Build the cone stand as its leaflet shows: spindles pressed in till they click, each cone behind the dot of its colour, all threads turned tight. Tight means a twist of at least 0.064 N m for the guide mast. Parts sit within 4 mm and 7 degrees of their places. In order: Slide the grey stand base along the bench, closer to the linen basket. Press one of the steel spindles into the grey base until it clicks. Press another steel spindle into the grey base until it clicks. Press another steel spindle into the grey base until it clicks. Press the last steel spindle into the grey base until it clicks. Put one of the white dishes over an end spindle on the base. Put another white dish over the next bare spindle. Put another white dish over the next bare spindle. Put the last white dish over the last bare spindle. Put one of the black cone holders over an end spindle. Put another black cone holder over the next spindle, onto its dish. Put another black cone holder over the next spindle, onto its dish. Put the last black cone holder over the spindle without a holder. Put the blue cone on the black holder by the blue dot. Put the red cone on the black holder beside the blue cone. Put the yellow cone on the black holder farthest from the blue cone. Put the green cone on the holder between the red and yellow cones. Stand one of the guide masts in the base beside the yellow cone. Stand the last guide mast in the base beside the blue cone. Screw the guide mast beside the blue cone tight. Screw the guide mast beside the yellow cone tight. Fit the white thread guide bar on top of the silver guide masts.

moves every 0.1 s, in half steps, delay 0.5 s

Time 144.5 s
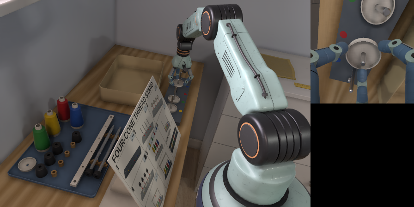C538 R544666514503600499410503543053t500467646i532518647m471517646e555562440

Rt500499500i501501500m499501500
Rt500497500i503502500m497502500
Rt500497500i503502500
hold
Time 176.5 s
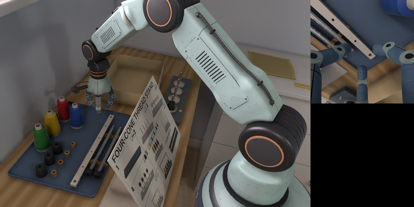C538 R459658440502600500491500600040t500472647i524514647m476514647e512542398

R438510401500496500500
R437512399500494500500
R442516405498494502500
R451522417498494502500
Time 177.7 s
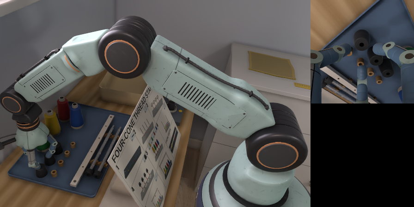C538 R422668383501600500484500599040t500472647i524514647m476514647e491556370

R500528500
R500534500
R500534502
R500530502
R500522500
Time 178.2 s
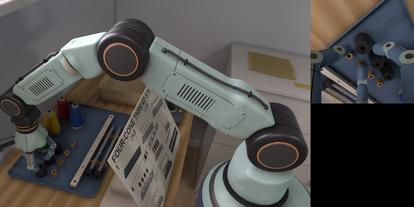C538 R421669383501600500483500599040t500472647i524514647m476514647e491557370

R500512500
R500504500
hold
Rt500506500i495497500m504497500
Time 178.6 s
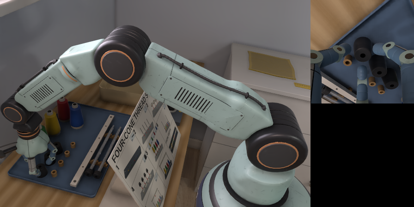C538 R421675383501600500483500599040t500472647i524514647m476514647e489561370

hold
Rt500506500m504497500
Rt500506500i495497500m505498500
Rt500502499i498499499m501500499
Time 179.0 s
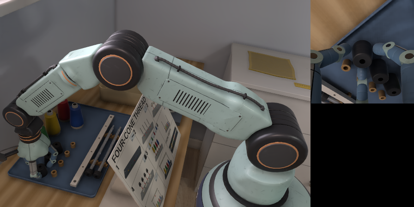C538 R421679383501600500483500599040t500472647i524514647m476514647e489563370

Rt500505497i493496497m506497497
Rt500509496i488493494m511493495
Rt500512495i485491492m514491493
hold
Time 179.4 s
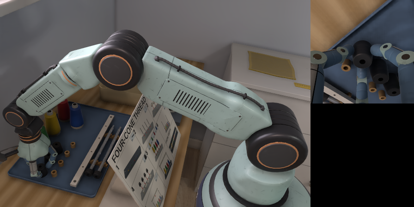C538 R421679383501600500483500599031t500477647i521512647m479512647e489563370

Ri486492493
hold
hold
R500480500
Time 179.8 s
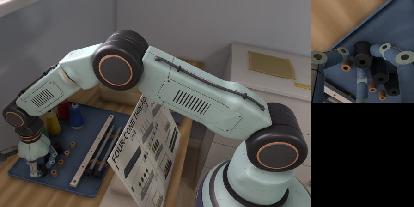C538 R421679383501600500483500599028t500478646i519511647m480511646e489563370

R500456500
R503438506
R509430517500502500500
R526434542500508500500
R542446568500514500500
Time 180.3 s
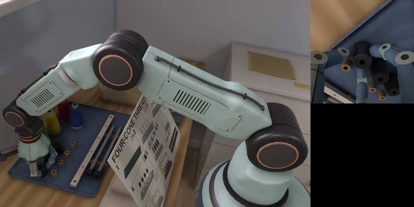C538 R421678383501600500483500599027t500479646i519511646m480511646e489563370

R552458584498516500500
R557470589500518498500
R559478593500520498500
R562482595500520500500
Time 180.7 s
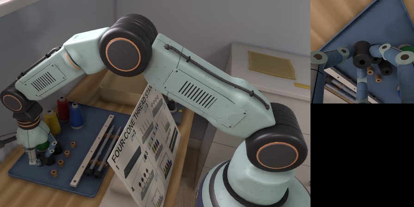C538 R423664385501600500485500599027t500479646i519511646m480511646e492554371

R565486594500520500500
R565488592502520498500
R565492592502520498500
R565492590500520500500
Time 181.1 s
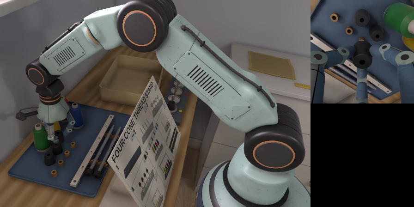C538 R434656404501600500498500600027t500479646i519511646m480511646e500544379

R567490590500522500500
R571492589502522498500
R570492585502520498500
R570490585500520500500
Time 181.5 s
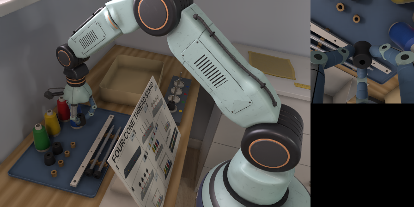C538 R449653424501600500513500599027t500479646i519511646m480511646e508539388

R574490584500520500500
R577490582502522500500
R577490580502522498500
R581488577500520498500
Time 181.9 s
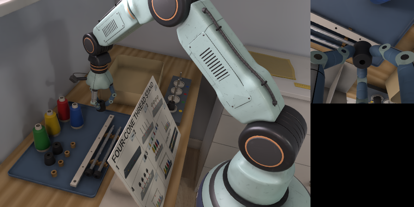C538 R463651444501600499529500596027t500479646i519511646m480511646e515537398

R582490575500520500500
R586488574502520500500
R590488569502520500500
R591486565500522500500
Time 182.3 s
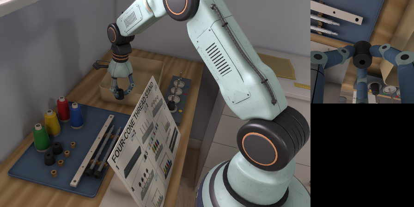C538 R480649462500600499544500590027t500479646i519511646m480511646e523537407

R595486556500522498500
R598486550502520498500
R603484543502520500500
R602484535500520500500
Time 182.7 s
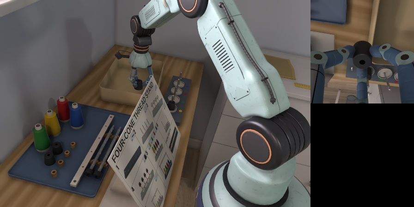C538 R498647479500600499557500582027t500479646i519511646m480511646e532537415

R598488523500520498500
R585496511500516498500
R560512504500510500500
R533524500500506500500
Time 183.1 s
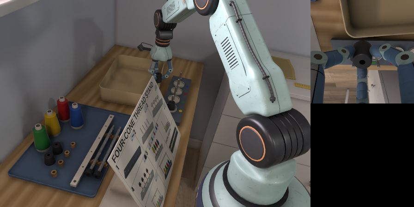C538 R519644491500600499569500572027t500479646i519511646m480511646e543537421

R512520500
Ri487492494
R498500498502500498500
hold
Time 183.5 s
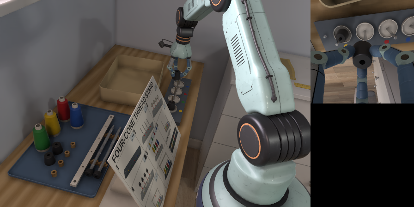C538 R539642495500600499578501562027t500479646i519511646m480511646e553535423

hold
R493514505498500500500
R486530511
R487536508
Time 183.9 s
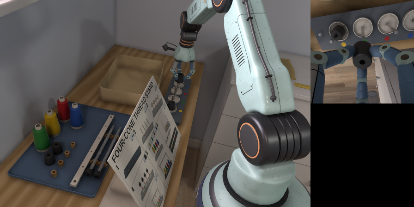C538 R542645495500600499580501561027t500479646i519511646m480511646e555536424

R494534503
R500528500500500500500
R500522500
R500512500
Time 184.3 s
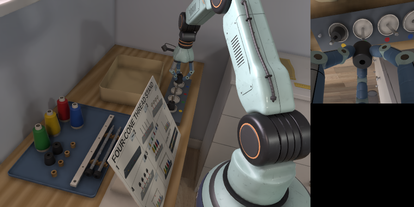C538 R541647496501600499580500561027t500479646i519511646m480511646e554536425

hold
hold
R500520500
R500540500
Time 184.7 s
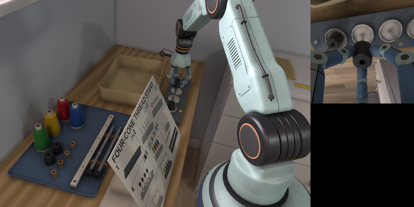C538 R539654497501600498580500561027t500479646i519511646m480511646e553541428

R500552500
R500554500
R500548500
R500540500
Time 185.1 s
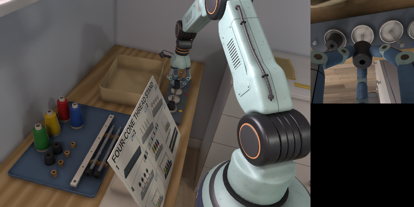C538 R539655497501600499580500561027t500479646i519511646m480511646e552542428

R500530500
R500522500500500500500t500508497i491494496m510494496
Rt500503499i497498499m504498499
Rt500499500i501501500m499501500
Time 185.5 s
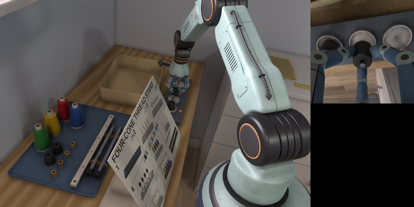C538 R539667497501600498580501561027t500479646i519511646m480511646e552548432

R500500500t500497500i503502500m497501500
Rt500495500i504502500m496502500
Rt500493500i506503500m494503500
Ri504502500m496502500
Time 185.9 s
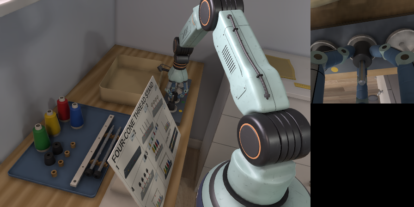C538 R539673497501600498580501561028t500478647i519511646m480511646e551552434

Rt500497500
hold
hold
R500478500
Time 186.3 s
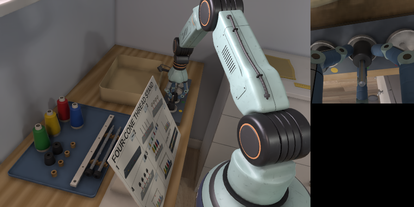C538 R539673497501600498580501561035t500474647i522513647m477513646e551552434

R500454500t500501500i499500500m501500500
R500426500t500505498i494497498m505498498
R496406499t500501500i499500500m501500500
R481406495500496500500t500504498i495497498m505497498
R462422491498492500500t500499501i502501501m499501501
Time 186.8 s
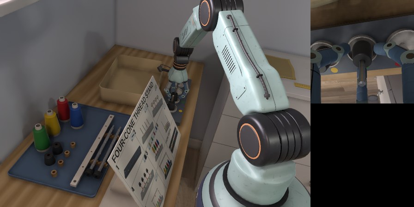C538 R539673497501600498580501561043t500470647i525514647m474514646e551552434

R432448482498486500500
R408472472500480500500
R395490460500478500500
R398500449500478500500
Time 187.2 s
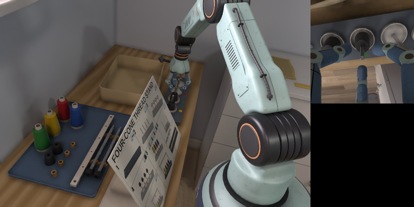C538 R539658497501600498580500561037t500473646i522513646m477513646e552543429

R400504443500476500500
R406504438500476500500
R407504433498478502500
R410504431498478502500
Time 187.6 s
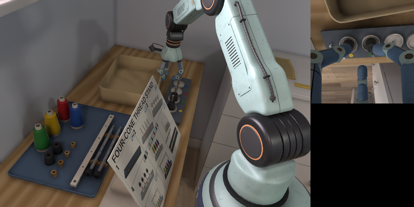C538 R525645492501600498573501569039t500472647i524514647m476514646e546537423

R412504428500476502500
R414502426500476500500
R415502422500476500500
R417504421498476502500
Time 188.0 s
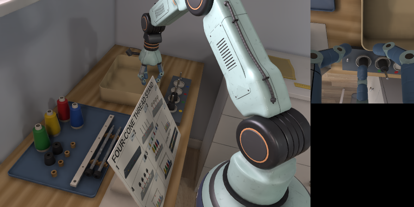C538 R503646480502600499560500580039t500472647i524514647m476514646e536536416

R419504419498476502500
R421504419500476500500
R422502416500476500500
R424502416498478502500
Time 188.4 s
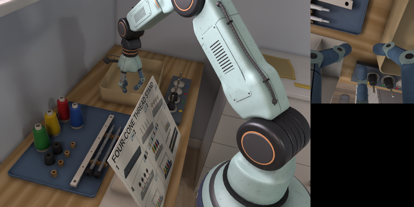C538 R484646464501600499545500590039t500472647i524514647m476514646e527535408

R426504414498478502500
R426504414500476500500
R426504414500476500500
R427508411500478500500
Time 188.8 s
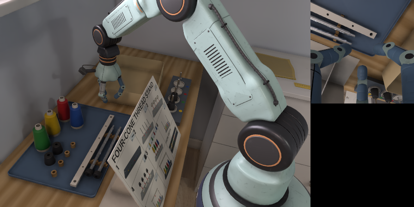C538 R466647446501600500527500596039t500472647i524514647m476514646e518535399

R430514413500478502500
R430520413498480502500
R434530414498480500500
R439542421500482500500
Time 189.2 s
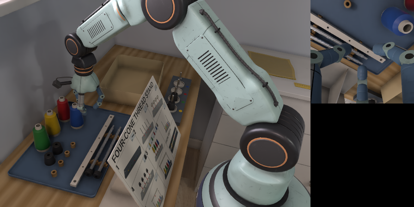C538 R450648428501600500510500600039t500472647i524514647m476514646e510537390

R458556445500488502500
R476564470498494502500
R490558490
R498546498
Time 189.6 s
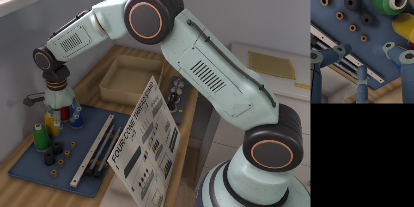C538 R434651408501600500493500600039t500472647i524514647m476514646e502543381

R500526500
hold
hold
hold
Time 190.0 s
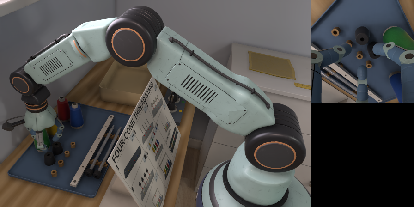C538 R424662396501600500484500599039t500472647i524514647m476514646e494553376

R500514502
R500528502
R500534500
R500534500
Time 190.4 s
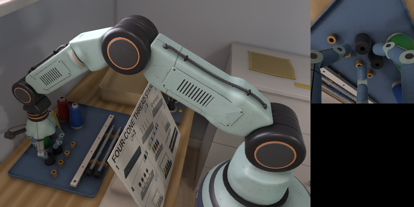C538 R424669395501600500484500599039t500472647i524514647m476514646e492557377

R500530500
R500524500
R500514500
hold
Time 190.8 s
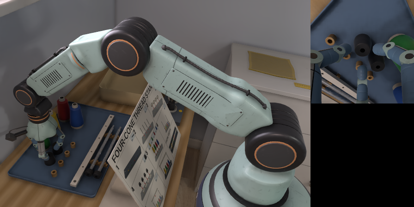C538 R424672396501600500484500599039t500472647i524514647m476514646e492559377

hold
Rt500505500i496497500m504497500
hold
Rt500505500i495497500
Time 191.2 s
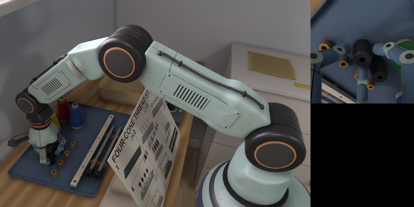C538 R424678396501600500484500599039t500472647i524514647m476514646e490563377

Rt500505500i495498500m504498500
Rt500501500i499500500m504498500
Rt500503499i496498499m503498499
Rt500507497i491495496m508495496
Rt500509496i489493494m510494495
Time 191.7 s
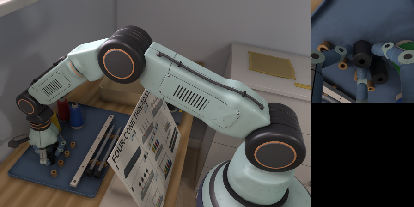C538 R424679396501600500484500599033t500476647i522512647m478513647e490563377

hold
Rm509495496
Ri491495496
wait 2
R500480500
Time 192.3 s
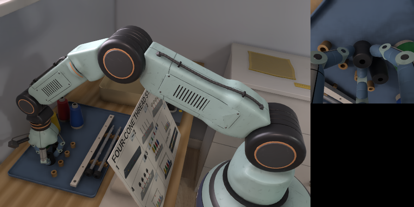C538 R424679396501600500484500599028t500478647i519511646m481511646e490563377

R500456500
R505436505
R513428514500502500500
R531430535500508500500
R549442558500512498500
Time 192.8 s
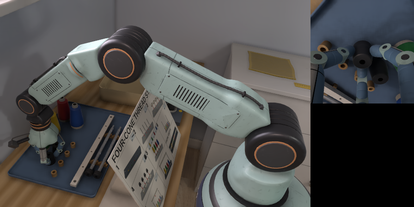C538 R424678396501600500484500599028t500478646i519511646m481511646e490563377

R562458576500516498500
R570468583500518500500
R572478583500518500500
R574484582500520498500
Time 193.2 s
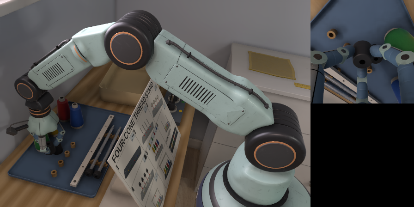C538 R426664398500600500485500599028t500478646i519511646m481511646e494554377

R574488582502520498500
R576490582502520498500
R576490582500520498500i490493496m510494495
R576490582500520500500t500507497i491494496m509495495
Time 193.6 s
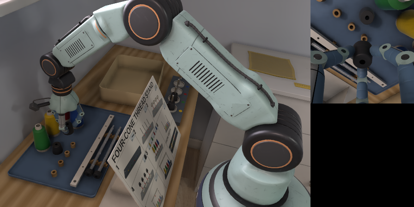C538 R440655414500600500497500600028t500478646i519511646m481511646e503543384

R577490582502522500500
R575490580502522498500
R575490578500520498500
R577490580500522500500
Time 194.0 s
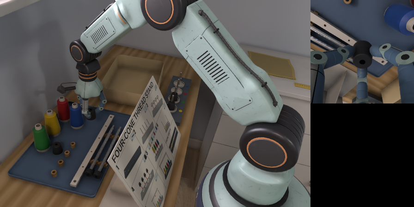C538 R456653432500600500512500599028t500478646i519511646m481511646e511537392

R579490577500522500500
R581490577502520498500
R581490577502520498500
R581490577500520500500
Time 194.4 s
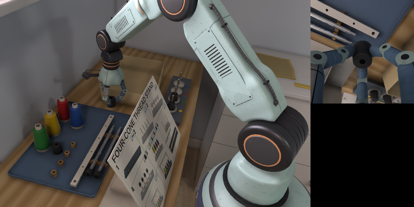C538 R473651450501600500528500596028t500478646i520511646m481511646e520535401

R582490575500520500500
R582488575502520500500
R584488572502520498500
R586488572500520498500
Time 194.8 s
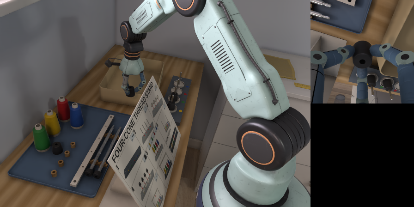C538 R490648468501600499543500590028t500478646i520511646m481511646e528535409

R586488572500520500500m508494497
R586488570502518500500
R587486568502518500500
R588488563500518500500
